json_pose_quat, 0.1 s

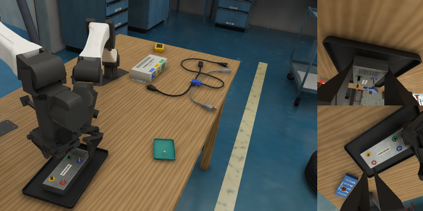R 395 -297 121, 3 4 -100, 3 100 4, 15. L 368 -170 22, 15 -48 -87, 95 32 -1, 64. Camera 905 -619 635, -44 72 -53, 82 57 8
{"right": {"position": [0.395, -0.297, 0.121], "rotation": [0.015, 0.013, 1.000, 0.018], "gripper": 0.015}, "left": {"position": [0.368, -0.170, 0.022], "rotation": [0.207, 0.562, 0.785, -0.157], "gripper": 0.064}}

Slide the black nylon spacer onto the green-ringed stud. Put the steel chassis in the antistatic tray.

{"right": {"rotation": [0.013, 0.014, 1.000, 0.018]}, "left": {"rotation": [0.209, 0.562, 0.785, -0.157], "gripper": 0.053}}
